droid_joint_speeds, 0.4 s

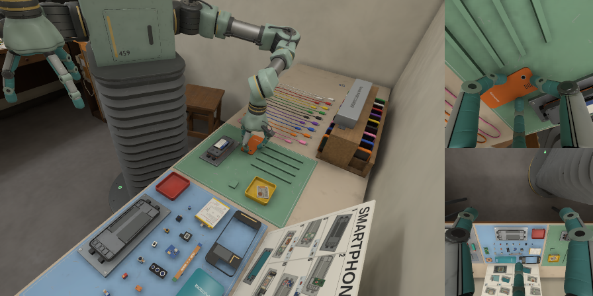R joints 106 49 -74 118 -120 140 110, 390 -229 314, 0 0 -100, 0 100 0, 142, tips 0 -82 147, 71 41 147, -71 41 147. L joints 77 58 -95 113 -130 94 -30, 430 302 17, 0 0 -100, 52 -86 0, 47, tips 0 30 146, 29 -15 147, -28 -15 147. Torso joints 346. Base. Camera 981 -130 584, -66 38 -65, 45 89 6

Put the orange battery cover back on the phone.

[0.00, 0.00, 0.00, 0.01, 0.00, 0.00, 0.00, 0.00, 0.000, 0.000, 0.000, 0.000, 0.000, 0.000, 0.000, 0.000, 0.000, 0.14, 0.03, 0.03, 0.07, 0.06, 0.14, -0.05, 0.79, 0.000, 0.000, 0.000, 0.000, 0.000, 0.000, 0.000, 0.000, 0.000, 0.000, 0.000, 0.000, 0.000]
